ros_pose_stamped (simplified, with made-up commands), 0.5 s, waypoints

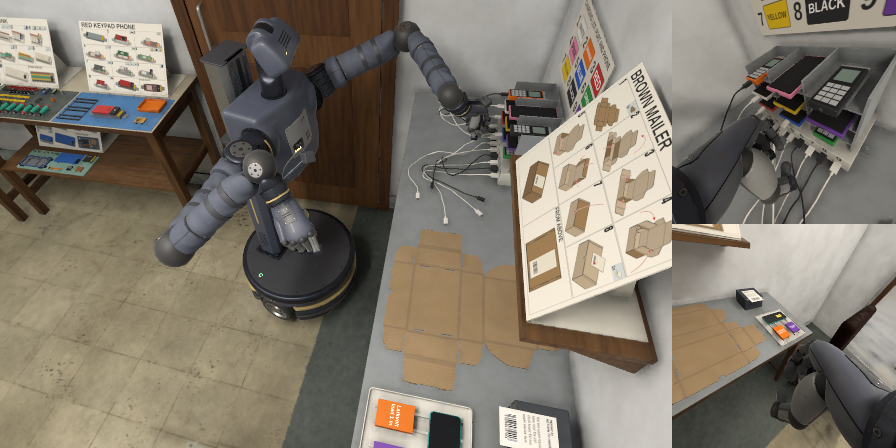R 419 -399 1040, 24 24 -94, 71 -70 0, 13, tips 17 28 106, 17 67 108, 6 43 74, -10 40 66, -22 39 60. L 640 287 918, 33 -8 -94, -24 -97 0, 8, tips 18 -30 107, 18 -64 108, 6 -43 74, -10 -40 66, -21 -39 59. Base. Camera 768 -862 1804, -34 54 -77, 88 46 -6
right_pose: {position: {x: 0.4187, y: -0.3991, z: 1.0401}, orientation: {x: -0.909, y: -0.379, z: -0.158, w: 0.067}}
right_gripper: {position: 0.0126}
right_thumb: {thumb_x: 0.0171, thumb_y: 0.0275, thumb_z: 0.1061}
right_index: {index_x: 0.0173, index_y: 0.0669, index_z: 0.1080}
right_middle: {middle_x: 0.0064, middle_y: 0.0434, middle_z: 0.0739}
right_ring: {ring_x: -0.0103, ring_y: 0.0399, ring_z: 0.0661}
right_little: {little_x: -0.0217, little_y: 0.0386, little_z: 0.0600}
left_pose: {position: {x: 0.6404, y: 0.2870, z: 0.9181}, orientation: {x: 0.977, y: -0.122, z: 0.172, w: 0.019}}
left_gripper: {position: 0.0085}
left_thumb: {thumb_x: 0.0177, thumb_y: -0.0304, thumb_z: 0.1068}
left_index: {index_x: 0.0175, index_y: -0.0644, index_z: 0.1080}
left_middle: {middle_x: 0.0061, middle_y: -0.0434, middle_z: 0.0739}
left_ring: {ring_x: -0.0099, ring_y: -0.0404, ring_z: 0.0659}
left_little: {little_x: -0.0215, little_y: -0.0391, little_z: 0.0593}
base: {forward: 0.0000, left: 0.0000, turn_left: 0.000}

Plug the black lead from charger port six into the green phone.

right_pose: {position: {x: 0.4189, y: -0.3991, z: 1.0402}, orientation: {x: -0.909, y: -0.379, z: -0.158, w: 0.067}}
right_gripper: {position: 0.0130}
right_thumb: {thumb_x: 0.0172, thumb_y: 0.0270, thumb_z: 0.1058}
right_index: {index_x: 0.0173, index_y: 0.0676, index_z: 0.1072}
right_middle: {middle_x: 0.0064, middle_y: 0.0435, middle_z: 0.0741}
right_ring: {ring_x: -0.0104, ring_y: 0.0399, ring_z: 0.0660}
right_little: {little_x: -0.0214, little_y: 0.0386, little_z: 0.0600}
left_pose: {position: {x: 0.5895, y: 0.1739, z: 0.8979}, orientation: {x: 0.904, y: -0.398, z: 0.140, w: 0.061}}
left_gripper: {position: 0.0086}
left_thumb: {thumb_x: 0.0178, thumb_y: -0.0297, thumb_z: 0.1069}
left_index: {index_x: 0.0174, index_y: -0.0647, index_z: 0.1080}
left_middle: {middle_x: 0.0060, middle_y: -0.0436, middle_z: 0.0737}
left_ring: {ring_x: -0.0099, ring_y: -0.0405, ring_z: 0.0658}
left_little: {little_x: -0.0210, little_y: -0.0395, little_z: 0.0596}
base: {forward: 0.0001, left: 0.0000, turn_left: 0.000}
